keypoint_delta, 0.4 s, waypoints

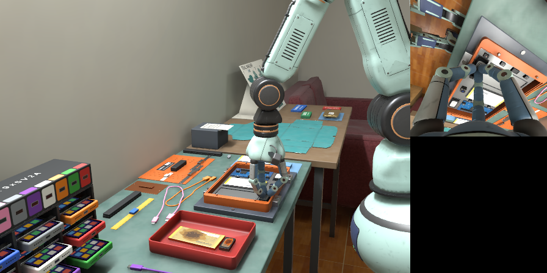R 141 402 925, 0 100 0, -92 0 38, 4, tips 0 -14 144, 7 4 147, -7 3 148. Base. Camera 445, -1 26 96, 100 3 0

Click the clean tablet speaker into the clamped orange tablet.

R499512500536499486468501514t500532478i459477454m541477453 B500500500
